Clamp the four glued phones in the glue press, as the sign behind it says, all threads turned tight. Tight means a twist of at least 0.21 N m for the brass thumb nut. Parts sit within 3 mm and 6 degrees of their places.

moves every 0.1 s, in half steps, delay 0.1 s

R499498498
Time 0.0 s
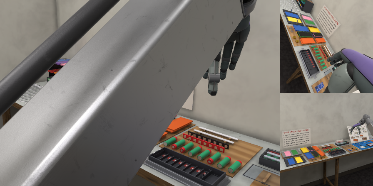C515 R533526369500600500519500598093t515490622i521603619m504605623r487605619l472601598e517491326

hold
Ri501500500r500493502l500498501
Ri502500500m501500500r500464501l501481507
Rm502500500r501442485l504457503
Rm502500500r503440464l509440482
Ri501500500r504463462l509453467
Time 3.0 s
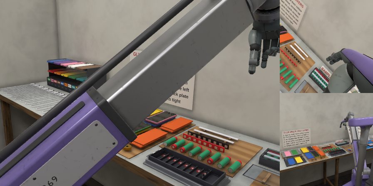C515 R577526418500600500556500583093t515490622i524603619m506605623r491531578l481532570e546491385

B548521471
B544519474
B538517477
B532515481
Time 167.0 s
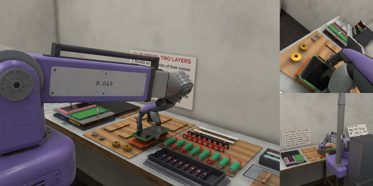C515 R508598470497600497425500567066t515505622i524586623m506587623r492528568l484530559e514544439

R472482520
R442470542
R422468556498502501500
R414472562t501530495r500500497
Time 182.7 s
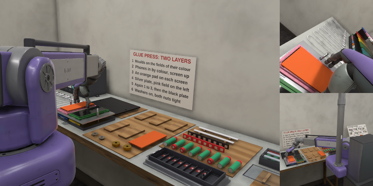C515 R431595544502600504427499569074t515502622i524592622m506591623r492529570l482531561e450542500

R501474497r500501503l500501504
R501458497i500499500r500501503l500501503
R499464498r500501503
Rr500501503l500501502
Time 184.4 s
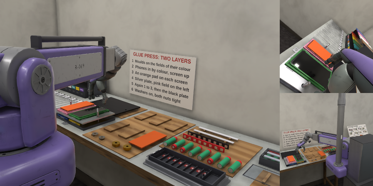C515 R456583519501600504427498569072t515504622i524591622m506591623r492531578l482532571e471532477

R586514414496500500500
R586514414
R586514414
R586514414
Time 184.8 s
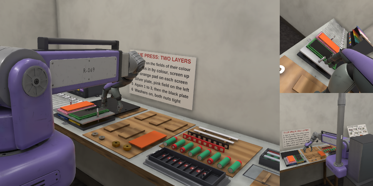C515 R473586502500600503427498568072t515504622i524591622m506591623r492531578l482532571e484534462

R586514414498498501500
R588514413
R588516413
R585520417497500499500
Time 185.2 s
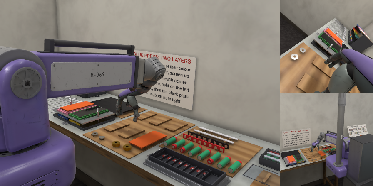C515 R490589485499600503427498568072t515504622i524591622m506591623r492531578l482532571e498537448

R571536430
R549564453
R526566475
R511538490
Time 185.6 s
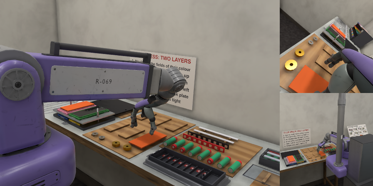C515 R504596471499600502427498568072t515504622i524591622m506591623r492531578l482532571e509543437

hold
hold
R499498498
hold
hold
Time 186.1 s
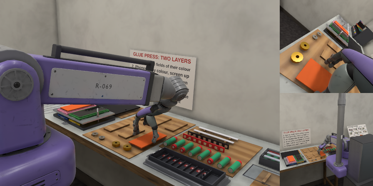C515 R505601470499600501427499568072t515504622i524591622m506591623r492531578l482532571e510547437

hold
R499500498
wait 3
R505500496
R506504493498500501500
R506512493
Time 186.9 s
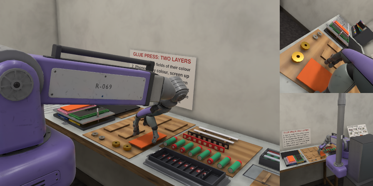C515 R506602469499600501427499568072t515504622i524591622m506591623r492531578l482532571e510547437

R503518497
hold
R499504498
hold
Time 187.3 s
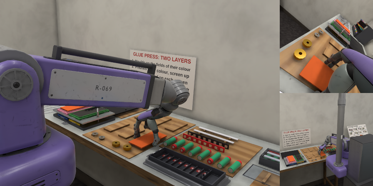C515 R506605469499600500427499568072t515504622i524591622m506591623r492531578l482532571e511549437

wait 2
Rt500503500i500492501m500496500
Rt500504500i500491501m500495500
Rt500504500i500492500m500495500
Rt500500501i500501500m500495500
Rt500499500m500495500
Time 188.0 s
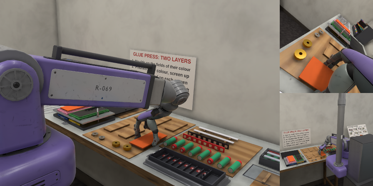C515 R506605469499600500427499568065t515506622i524584623m506587623r492531578l482532571e511549437

Rm500495500
Rt500506500i499496500m500499500r500500499l501500499
Rt500511500i499493500m500498500r500499496l501499497
Rt500513499i499492500m500497499l502499496
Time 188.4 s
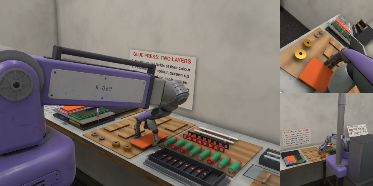C515 R506605469499600500427499568065t515505622i524585623m506584623r492531578l482532571e511549437

Ri500494500m500495499r500499496l502499496
Rt500512499i500493500m500493499r500499496l502500496
Rt500511499r500499496l501499496
R500492500r500499496l501499496
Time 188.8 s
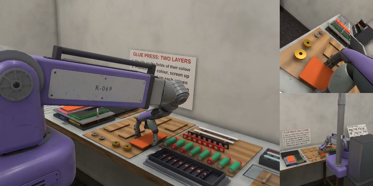C515 R506605469499600500427499568062t515508622i524584623m506585623r492530574l483531565e511549437

R500478500r500499496l501499496
R500476500r500499496l501500497
R501484497r500499496l500500497
Rr500499496
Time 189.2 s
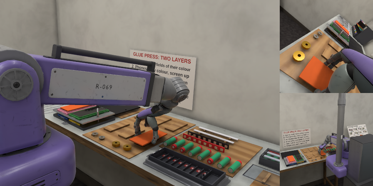C515 R506602469499600500427499568062t515508622i524584623m506585623r492529569l484530560e511547437

Rr500500496l500501498
hold
R495496503
R471482522r499500497
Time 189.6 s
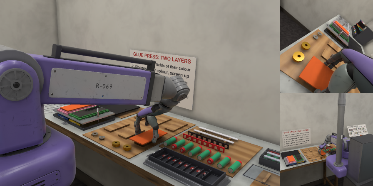C515 R506601469499600500427499568062t515508622i524584623m506585623r492529565l483531557e511546436

R443466544
R424464560502500499500
R418468565
R413470565
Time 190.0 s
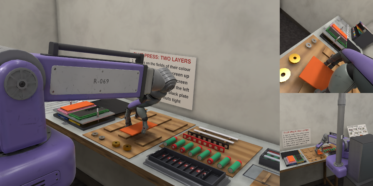C515 R495596478500600500427500568062t515508622i524584623m506585623r492528564l483531557e503542442

R413470565502502499500
R414472566
R414472566
R416472566
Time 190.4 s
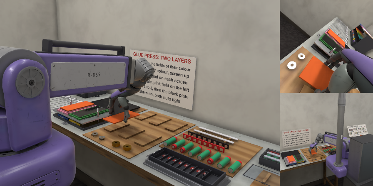C515 R477590492501600500427500568062t515508622i524584623m506585623r492528564l483531557e488538453

R416472566
R414472566
R416470566503502501500
R414470566
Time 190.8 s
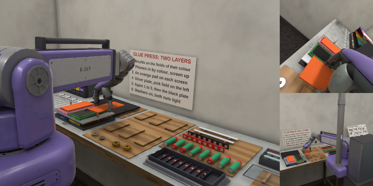C515 R460585505501600501427500568062t515508622i524584623m506585623r492528564l483531557e475533464

R416476566
R426498559
R439526548503500501500
R464556528
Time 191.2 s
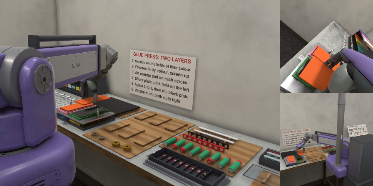C515 R444583518501600501428500569062t515508622i524584623m506585623r492528564l483531557e461531475

R485572509
R499552498
R501520497
hold
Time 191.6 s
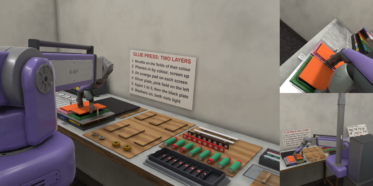C515 R441594520501600502428499569062t515508622i524584623m506585623r492528564l483531557e458540479

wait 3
R502498499
hold
R504498498
hold
hold
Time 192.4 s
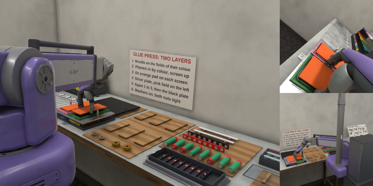C515 R441594520501600502428499569062t515508622i524584623m506585623r492528564l483531557e458541479

hold
R499502498499500498500
R501504497
hold
R501500497
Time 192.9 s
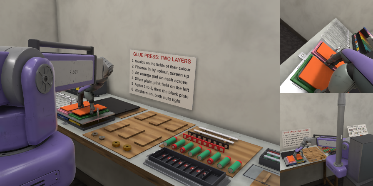C515 R441595520502600501428500569062t515508622i524584623m506585623r492528564l483531557e458541479

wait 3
Rt500505500i500496500m500497500r500500499
Rt500501500i500501500m500501500r501500500l501500500
Rt500499500r499500500l499500500
Ri500501500r499500500l499500500
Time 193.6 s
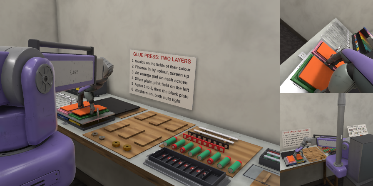C515 R441595520501600501428500569063t515507623i524585623m506585623r492528564l483531557e458541479

Rt500499500m500501500l500500501
Rt500499500i500501500l501500500
Rt500495500i500505500m500505500l501500501
Ri500507499r500500503l500500506
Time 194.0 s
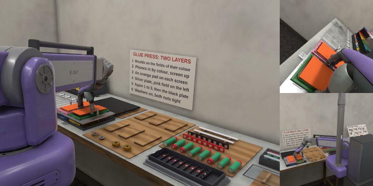C515 R441595520501600501428500569066t515506623i524586623m506587623r491528565l482531557e458541479

Rt500498500i500504500r500502509l500500509
hold
R501486497t500502499r500501505l500501507
R501464497r500501503l500502504
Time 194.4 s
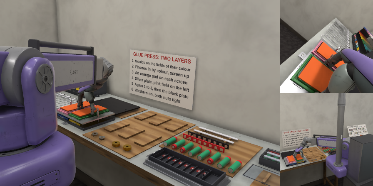C515 R441595520502600501428500569075t515502623i524592622m506591623r491530573l482531564e458541479

R501458497r500501503l500502504
R500472500r500501503
hold
hold
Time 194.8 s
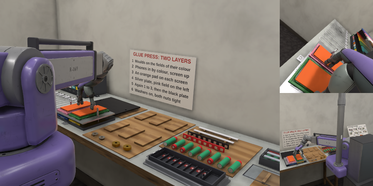C515 R441589520502600501428500569073t515504622i524592622m506591623r491531577l482533569e458536478

Rl500500501
R501498502t500497500i500502499m500503500
R504492531498504505500t500494500i500505499m500506500
R503488565494506511500t500491500i500508498m500509500
R504490589494508516500t500490500i500509497m500510500
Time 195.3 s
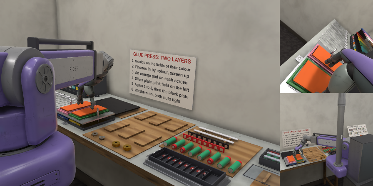C515 R441588522500600501428500570078t515501622i524594622m506594623r491531578l482533570e458536481

R505496597493508519500t500492500i500507498m500508500
R506502599494510520500t500495500
R506504599494510520500
R503504598496510520500
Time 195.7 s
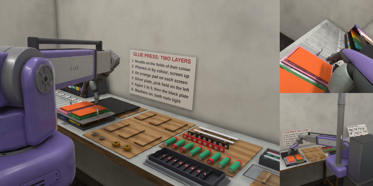C515 R441588541488599496432495574093t515491622i524603619m506604623r491531578l482533570e463537501

R504508593495508518500
R504530571496508515500
R504548547498506510500
R501538522
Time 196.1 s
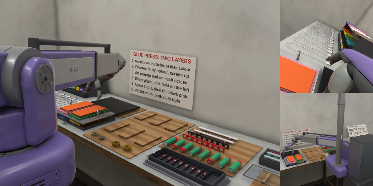C515 R442591560476597492438491578093t515490622i524603619m506605623r491531578l482533570e468543520

Rl501500501
R499500498
hold
hold
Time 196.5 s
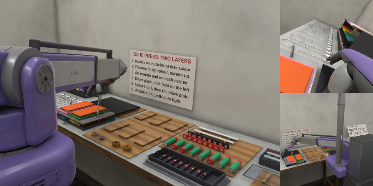C515 R442596563474596492439490579093t515490622i524603619m506605623r491531578l482533570e469548523

R501510497501500502500
R498524496
R497524495
R497514495
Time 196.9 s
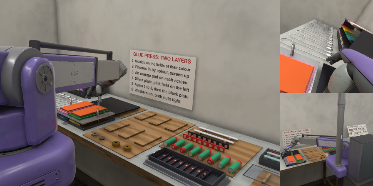C515 R442598563473596493439489579093t515490622i524603619m506605623r492531578l482532570e469550522

R497510495
R497508495
hold
hold
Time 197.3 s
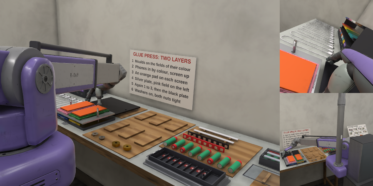C515 R441601562473596493439489579093t515490622i524603619m506605623r492531578l482532570e469553522

R501498497
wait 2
R506498504
R511498510
R520498519
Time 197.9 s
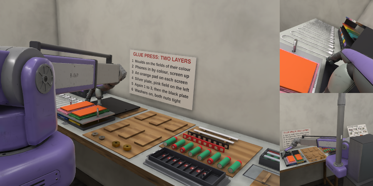C515 R441602562473596493439489579093t516490622i524603619m506605623r492531578l482532570e469553522

R525498526t496500500
R530496530t493500500
R530496530t492500500
R521496521t492501500
